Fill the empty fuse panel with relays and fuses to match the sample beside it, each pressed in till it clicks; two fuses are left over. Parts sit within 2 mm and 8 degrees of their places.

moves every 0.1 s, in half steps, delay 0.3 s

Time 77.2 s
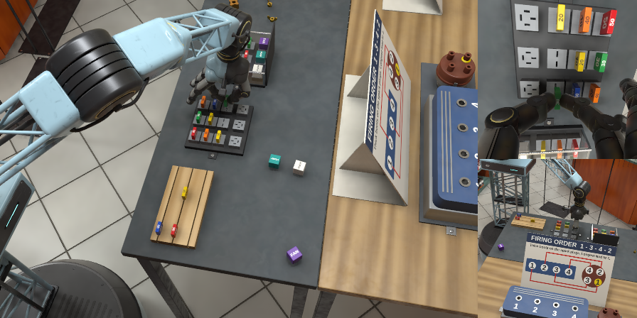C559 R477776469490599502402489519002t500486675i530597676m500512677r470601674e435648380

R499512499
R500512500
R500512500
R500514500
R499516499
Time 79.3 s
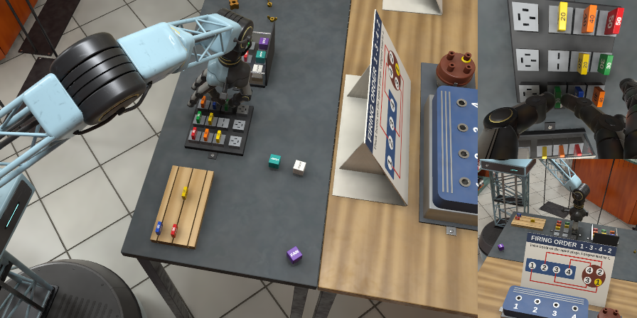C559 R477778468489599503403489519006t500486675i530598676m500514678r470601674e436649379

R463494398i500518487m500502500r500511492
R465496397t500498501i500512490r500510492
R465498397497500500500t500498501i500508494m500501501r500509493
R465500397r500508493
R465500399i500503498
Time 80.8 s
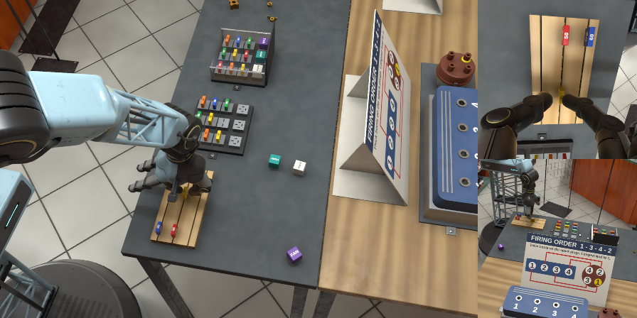C559 R451773393492600502402492520013t500481676i530625657m500517678r470622659e421610334

R486518462
R495514485
R500504494
hold
hold
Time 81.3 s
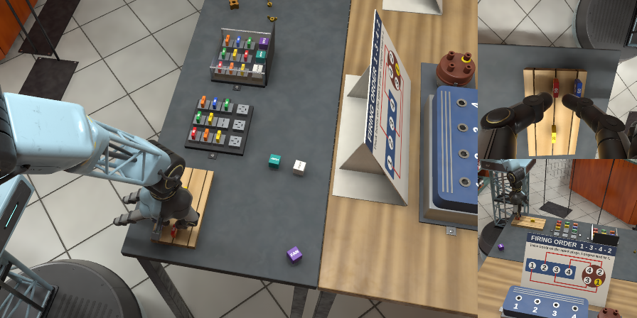C559 R444777374493600502402493520013t500481676i530625657m500517678r470622659e417606326

R500506500
R500514500
R501520501500498500500
R501522501
R500518500
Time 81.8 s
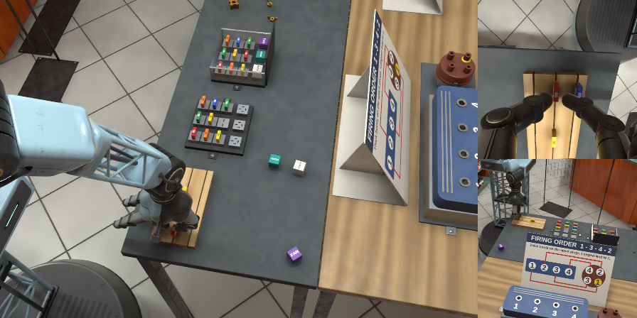C559 R444778373493600501402492520013t500481676i530625657m500517678r470622659e418607326

R500512497
hold
R500500500
Rt500502500m500497500r500503497
Rt500505500m500494500
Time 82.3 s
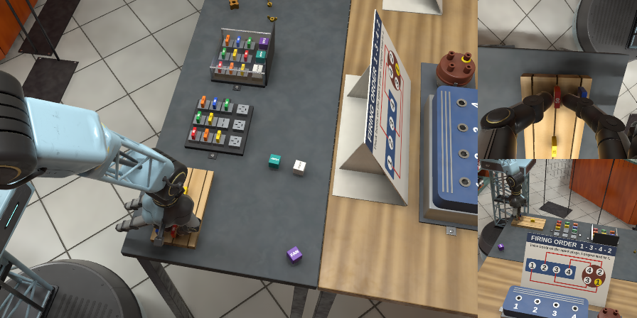C559 R444782373492600501402492519013t500481676i530625657m500517678r470622659e421610328

hold
Rt500505500m500494500r500503497
Rt500503498m500493497
Rt500511494i500497503m500480490r500500499
Rt500519490i500493506m500469482r500497503
Rt500522489i500491507m500467481r500494505
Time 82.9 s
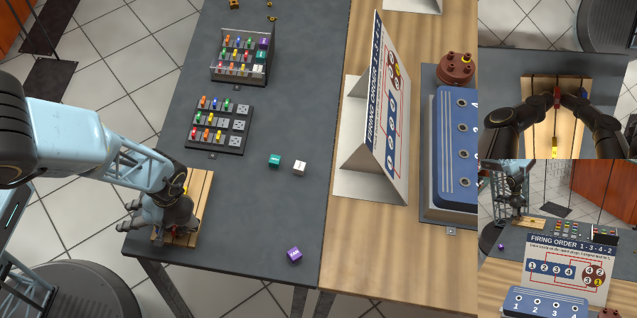C559 R445782373493600501402492519006t500484676i530625657m500513679r470621660e421610328

R500500500i500492506r500493505
Ri500492506r500493505
Ri500492505r500494504
Ri500492505r500494504
Ri500492505r500494504
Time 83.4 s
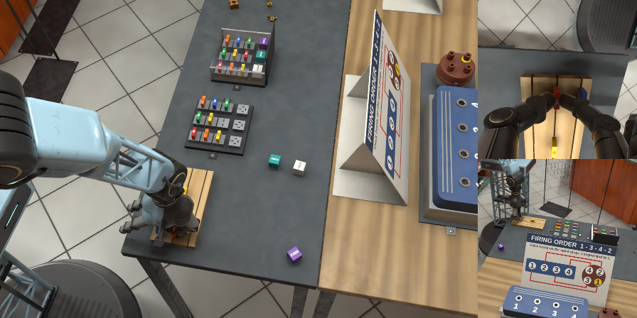C559 R444782373493600501402492519002t500485675i530616664m500511678r470615665e421610328

R500498500i500492505r500494503
R500484500i500492505
R500466503i500493504r500497501
R508446521r500495502
R516438545r500494503
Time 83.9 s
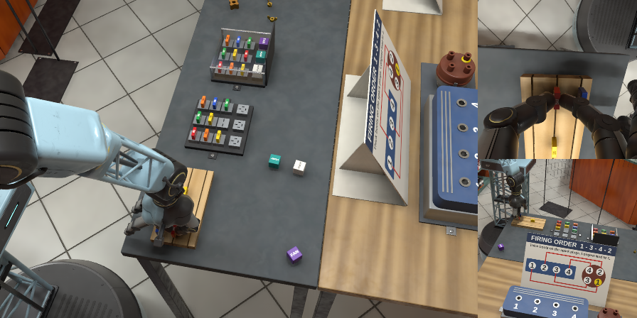C559 R444782373493600501402492519002t500485675i530605671m500511678r470605672e421610328

R525448573i500498500r500494503
R532468592r500495502
R538484603i500498501
R540494607501500501500
R538496606
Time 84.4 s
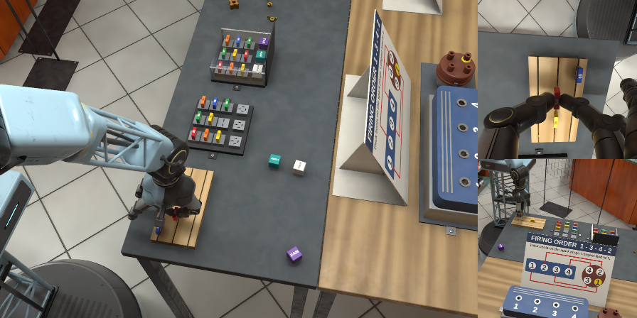C559 R447770382493600501402493519002t500486675i530598675m500511678r470598675e416605328

R537500605
R538500606
R538500606
R538500606
R537502605
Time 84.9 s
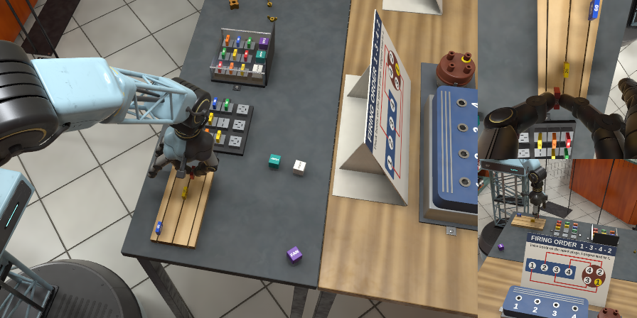C559 R457768409492600502402492519002t500486675i530596676m500511678r470594676e423613341

R537504605
R537508605
R535516598
R530524585
R519532553
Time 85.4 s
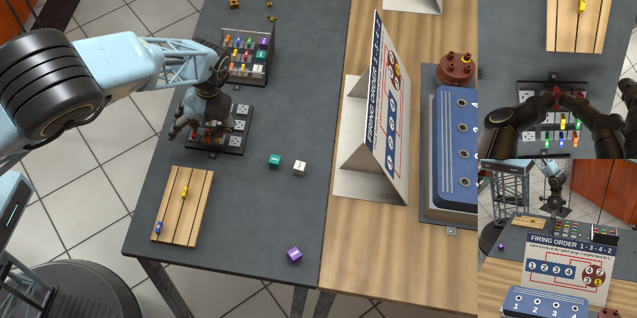C559 R467768437491600501402491519002t500486675i530596676m500511678r470594676e430625357

R509532525
R503520506
R501506499
hold
hold
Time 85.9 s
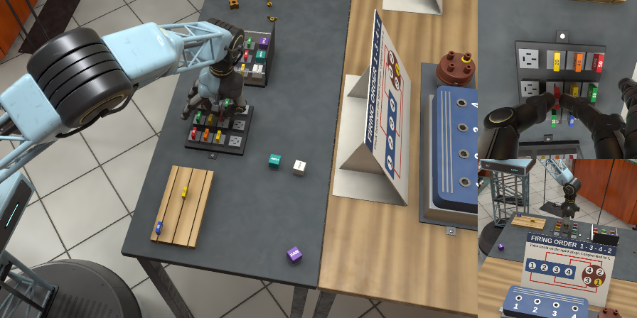C559 R474775455491600501402491519002t500486675i530596676m500511678r470594676e435639371

R500500500
R500504500
R499508499
R499510499
R500510500
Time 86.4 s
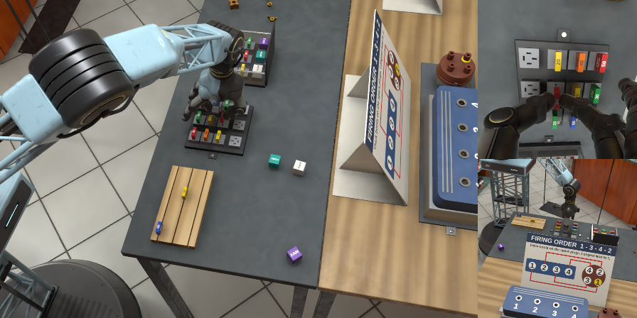C559 R474775455492600502402492519002t500486675i530596676m500511678r470594676e435639371

R500510500
R500510500
R499514499
R500516500
R501516499
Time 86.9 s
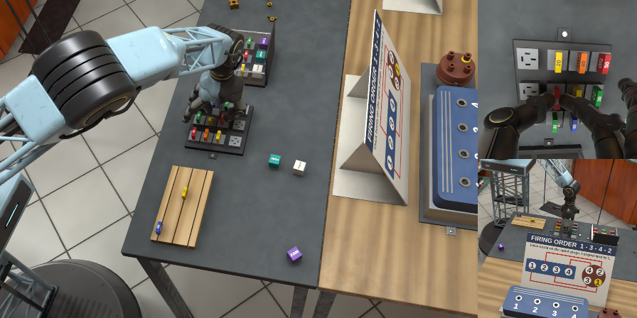C559 R474778456492600502402492519002t500486675i530596676m500511678r470594676e435640371

R500518497
R500520497
R499522499
R499516499
R499516499
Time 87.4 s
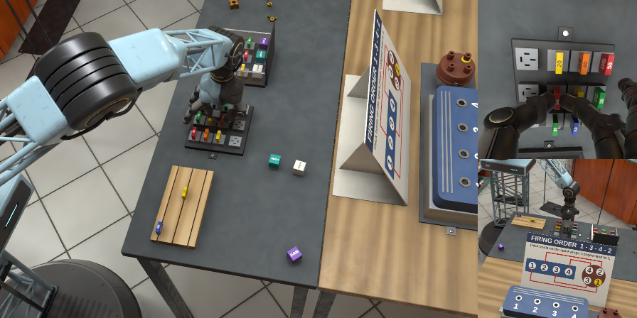C559 R474780456492600502402492519002t500486674i530596676m500511677r470594676e436642372

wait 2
R500508500
R500502500t500515493m500475487
R500500500500500500500t500505498m500491497
R501496499t500499500m500499500
R504484498m500501500
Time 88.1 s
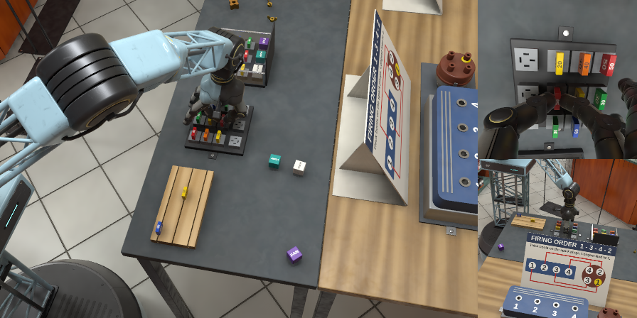C559 R474781456492600502402492519002t500486674i530596676m500511677r470594676e436642372

R510472493500502500500
R530466476500518500500t500499500
R554472460500536500500t500499500m500499499
R569484449499554499500t500494501i500513493m500505500r500513493
R572492446499566499500t500490501i500520488m500510500r500520489
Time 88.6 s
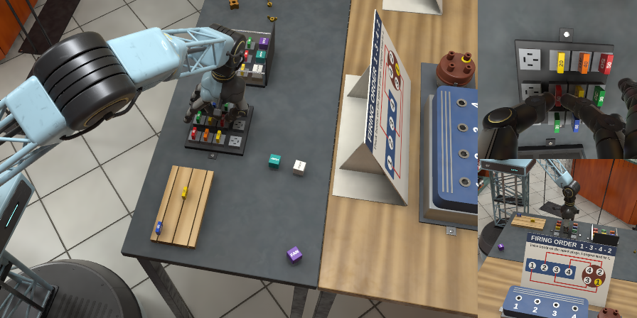C559 R475778455492600502402492519006t500485675i530596676m500514678r470594676e436641371

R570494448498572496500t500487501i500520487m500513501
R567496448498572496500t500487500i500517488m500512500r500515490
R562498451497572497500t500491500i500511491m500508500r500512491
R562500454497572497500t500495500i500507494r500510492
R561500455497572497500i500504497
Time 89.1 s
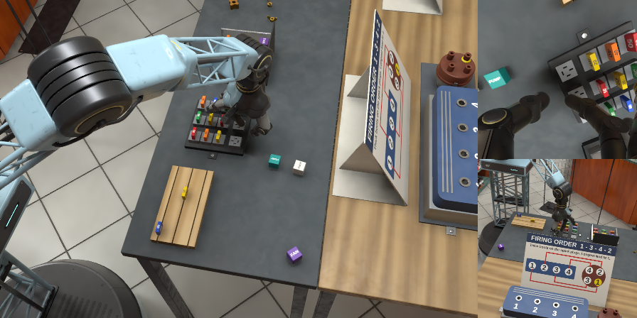C559 R493773442496600505428494569025t500475676i530614665m500523678r470613666e436637366

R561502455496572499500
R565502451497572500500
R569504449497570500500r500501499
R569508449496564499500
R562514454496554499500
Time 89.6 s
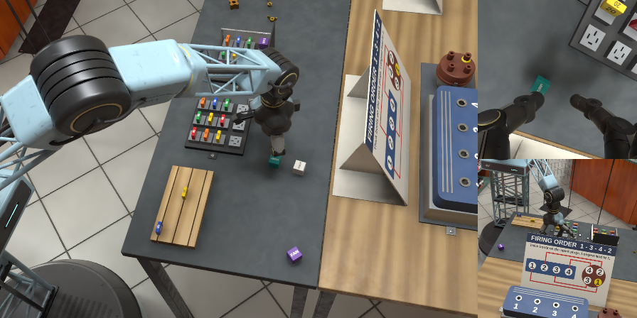C559 R509773430499600504486496599037t500468676i530625657m500529678r470624658e436638366

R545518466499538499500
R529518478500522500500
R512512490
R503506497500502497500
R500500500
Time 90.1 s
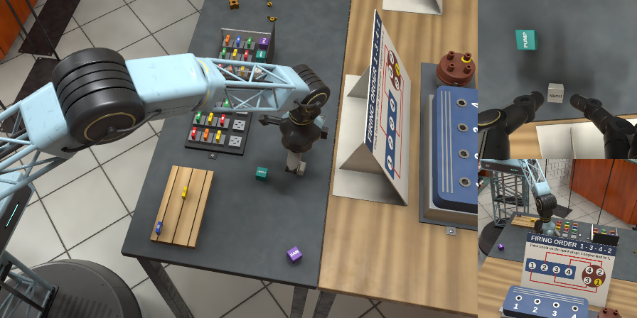C559 R525777418500600502534498594038t500468676i530624657m500529678r470624657e439646367

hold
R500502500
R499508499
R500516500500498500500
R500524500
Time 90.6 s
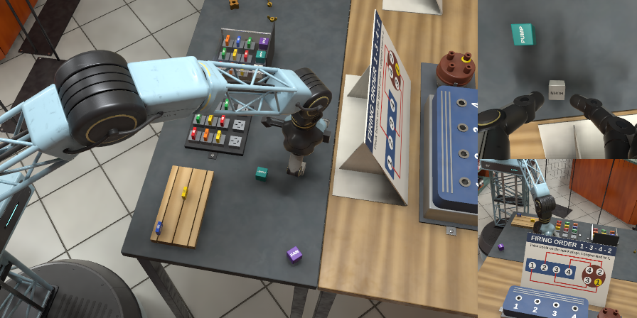C559 R526778418501600502536498593038t500468676i530624657m500529678r470624657e440647367

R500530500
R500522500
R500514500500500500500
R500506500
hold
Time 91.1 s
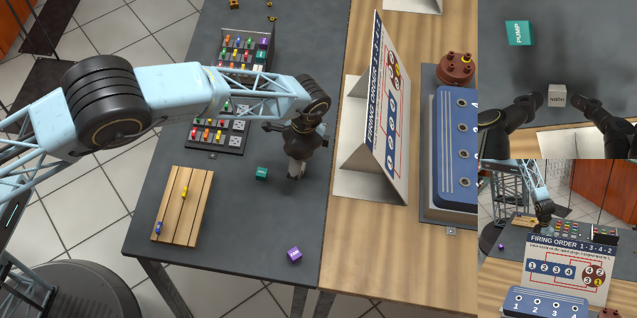C559 R526783418501600502535498594038t500468676i530624657m500529678r470624657e441650368

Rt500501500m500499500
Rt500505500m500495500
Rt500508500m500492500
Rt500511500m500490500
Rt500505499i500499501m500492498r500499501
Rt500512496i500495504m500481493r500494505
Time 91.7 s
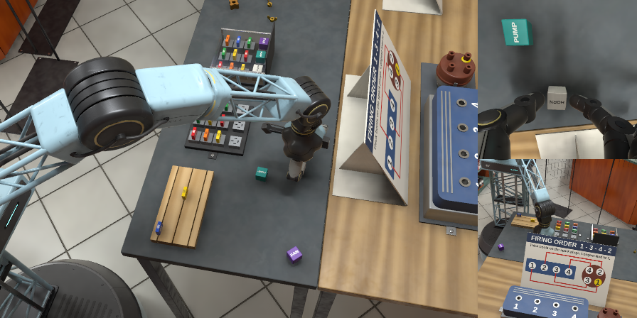C559 R526784418501600502535498594033t500470676i530624657m500527678r470624657e442651368

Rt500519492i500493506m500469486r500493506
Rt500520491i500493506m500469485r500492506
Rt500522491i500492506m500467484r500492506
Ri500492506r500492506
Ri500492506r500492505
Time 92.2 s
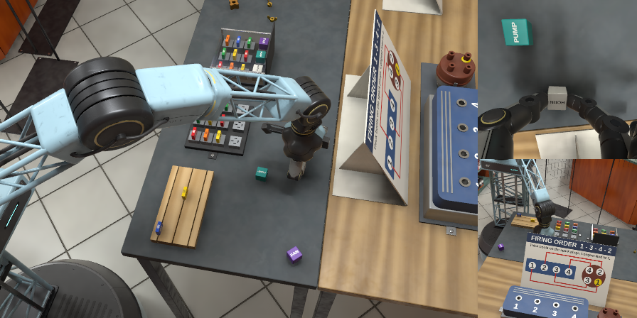C559 R526785418501600502535498594022t500476675i530619661m500521678r470619661e442651368

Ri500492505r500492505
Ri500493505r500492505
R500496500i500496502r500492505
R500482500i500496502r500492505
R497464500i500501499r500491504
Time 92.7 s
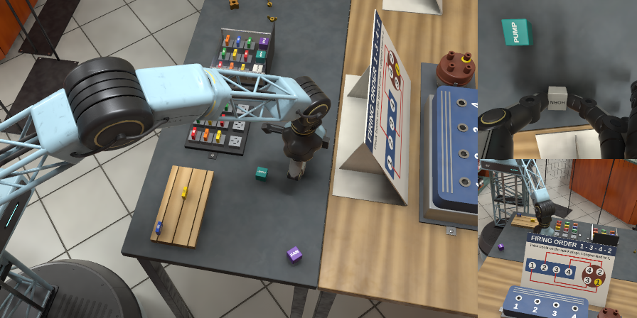C559 R526784418501600502535498594021t500476675i530608670m500521677r470608669e442651368

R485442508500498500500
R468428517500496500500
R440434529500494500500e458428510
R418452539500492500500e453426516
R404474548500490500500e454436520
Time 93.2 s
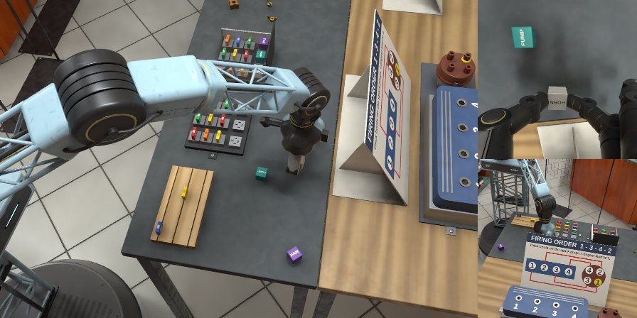C559 R524776419501600502534498594021t500476675i530602674m500521677r470596676e440647368

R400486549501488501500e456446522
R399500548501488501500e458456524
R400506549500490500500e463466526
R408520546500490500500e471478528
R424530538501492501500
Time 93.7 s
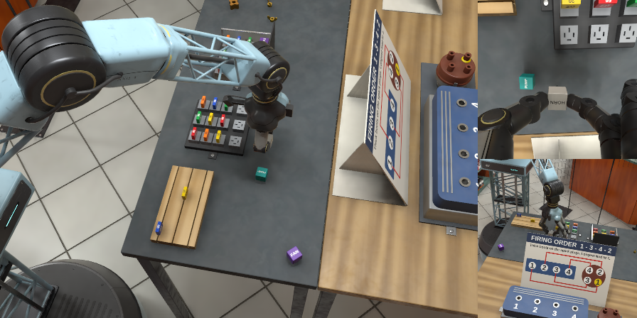C559 R502767430502600503526497596021t500476675i530603673m500521677r470595676e428629371

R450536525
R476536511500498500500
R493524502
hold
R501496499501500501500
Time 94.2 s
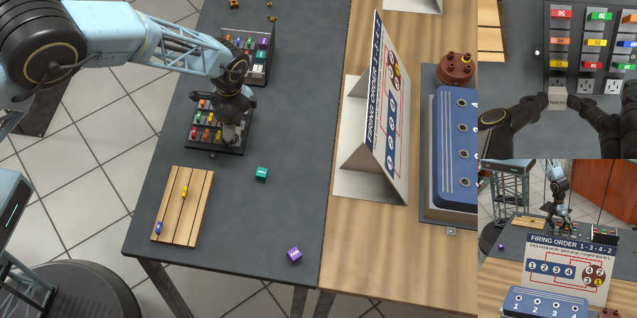C559 R483774439502600503520496598021t500476675i530603673m500521677r470595676e421624378

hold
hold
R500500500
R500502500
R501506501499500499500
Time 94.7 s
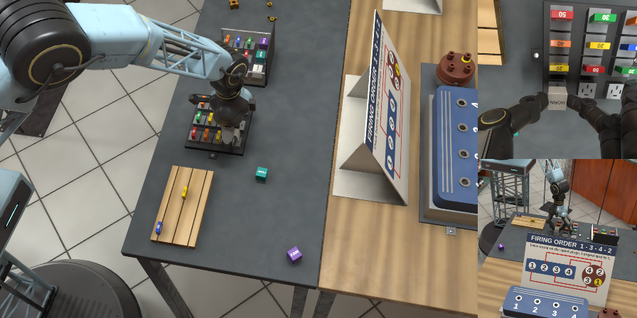C559 R482776439501600503519496598021t500476675i530603673m500521677r470595676e422625379

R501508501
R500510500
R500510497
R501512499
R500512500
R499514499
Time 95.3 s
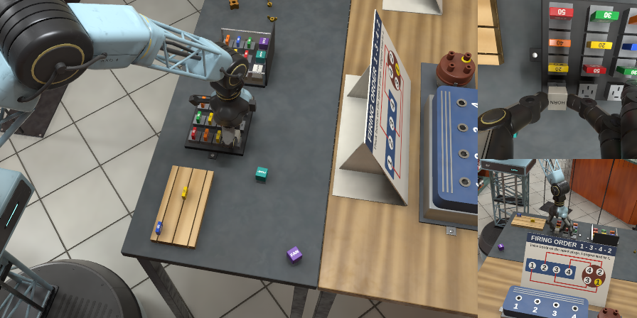C559 R482777440502600503519497598021t500476675i530603673m500521677r470595676e422626380

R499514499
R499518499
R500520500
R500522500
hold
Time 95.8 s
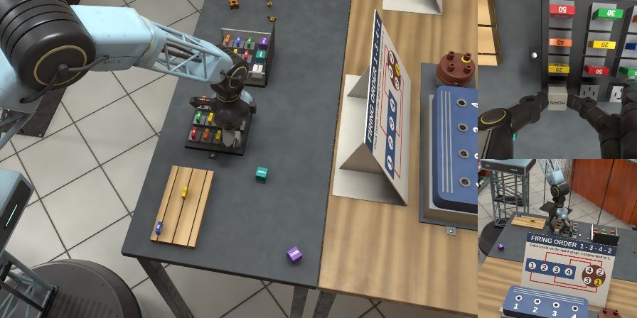C559 R483779440502600503519497598021t500477675i530603673m500521677r470595676e423628380

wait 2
R500508500
R500504500t500516494i500504498m500475490r500499501
R500500500t500506498i500501499m500491497r500500501
R500496500t500499500i500500499m500500501r500500499
R501482499i500499501m500501500r500500499
R504464493
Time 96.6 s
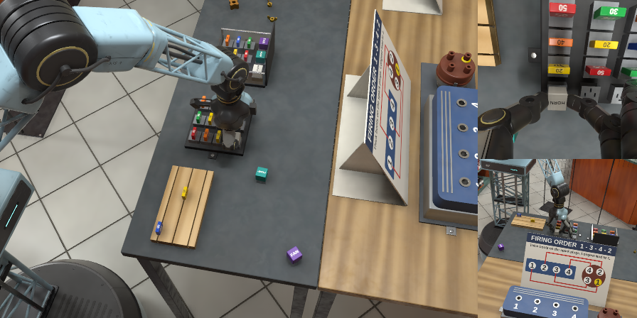C559 R483780440502600503519497598021t500476675i530603673m500521677r470595676e424628381

R519450471500504500500t500500499i500501500m500500499r500501500
R536450443500506500500t500499500i500502499m500501500r500506498
R554466421499508501500t500494500i500511492m500506500r500513493
R560488411499510504500t500494501i500509494r500517491
R560514414500510503500i500514490m500505500r500516490
